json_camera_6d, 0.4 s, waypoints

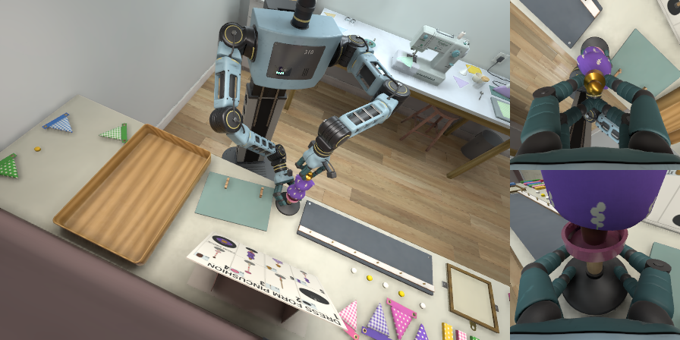R 154 134 1007, 28 95 -12, -92 23 -32, 59, tips 19 -38 131, 19 38 131, -19 37 131, -19 -38 131. L 185 7 824, -16 51 85, -91 24 -32, 20, tips 19 17 130, 19 -19 131, -19 -6 126, -19 4 126. Base. Camera 937, 16 -51 -85
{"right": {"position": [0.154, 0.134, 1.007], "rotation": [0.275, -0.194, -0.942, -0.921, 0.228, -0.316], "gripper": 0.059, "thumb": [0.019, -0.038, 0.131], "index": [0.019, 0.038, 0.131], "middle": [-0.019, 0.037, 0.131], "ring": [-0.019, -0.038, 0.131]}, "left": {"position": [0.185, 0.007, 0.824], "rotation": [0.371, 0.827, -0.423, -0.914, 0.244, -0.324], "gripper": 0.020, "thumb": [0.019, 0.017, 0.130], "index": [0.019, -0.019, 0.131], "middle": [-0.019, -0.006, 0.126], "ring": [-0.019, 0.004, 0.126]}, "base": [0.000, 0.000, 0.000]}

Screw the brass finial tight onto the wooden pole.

{"right": {"position": [0.151, 0.139, 1.016], "rotation": [0.282, -0.178, -0.943, -0.920, 0.228, -0.319], "gripper": 0.059, "thumb": [0.019, -0.038, 0.131], "index": [0.019, 0.038, 0.131], "middle": [-0.019, 0.029, 0.131], "ring": [-0.019, -0.028, 0.130]}, "left": {"position": [0.185, 0.009, 0.823], "rotation": [0.434, 0.808, -0.399, -0.886, 0.302, -0.352], "gripper": 0.005, "thumb": [0.018, -0.004, 0.121], "index": [0.019, 0.015, 0.113], "middle": [-0.019, 0.013, 0.115], "ring": [-0.019, -0.015, 0.114]}, "base": [0.000, 0.000, 0.000]}
